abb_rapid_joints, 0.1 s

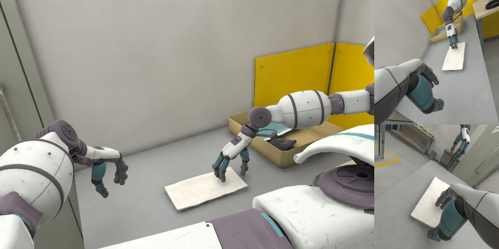R joints 104 38 -90 101 98 -46 -33, 673 30 32, -1 8 -100, 6 99 8, 72, tips 21 12 153, 30 104 155, 6 104 154. L joints 110 83 -80 100 114 -62 -45, 653 487 179, 1 0 -100, -58 82 -1, 46, tips 21 -25 153, 29 -91 154, 6 -91 154. Torso joints 406. Base. Camera -85 524 704, 83 -35 -44, -42 -90 -8
T_ROB_R: MoveAbsJ [104.4,38.4,-89.6,101.2,98.1,-46.5,-32.6], vmax, fine, tool0;
T_ROB_R: g_MoveTo 71.7;
T_ROB_R: Set_thumb [21.3,12.1,153.4];
T_ROB_R: Set_index [29.7,104.0,154.8];
T_ROB_R: Set_middle [5.8,104.4,154.4];
T_ROB_L: MoveAbsJ [110.0,83.5,-80.0,99.7,114.3,-62.1,-45.1], vmax, fine, tool0;
T_ROB_L: g_MoveTo 45.6;
T_ROB_L: Set_thumb [21.2,-25.1,153.1];
T_ROB_L: Set_index [29.3,-91.1,154.3];
T_ROB_L: Set_middle [5.7,-91.1,154.2];
Set_torso [405.8];
Set_base [0.0,0.0,0.0];

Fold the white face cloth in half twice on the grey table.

T_ROB_R: MoveAbsJ [103.6,38.3,-89.7,100.8,97.6,-46.0,-33.0], vmax, fine, tool0;
T_ROB_R: g_MoveTo 72.0;
T_ROB_R: Set_thumb [21.4,11.8,153.4];
T_ROB_R: Set_index [29.7,104.2,154.8];
T_ROB_R: Set_middle [5.8,104.6,154.4];
T_ROB_L: Set_thumb [21.2,-24.6,153.1];
T_ROB_L: Set_middle [5.8,-91.4,154.2];
Set_base [0.0,-0.1,0.0];
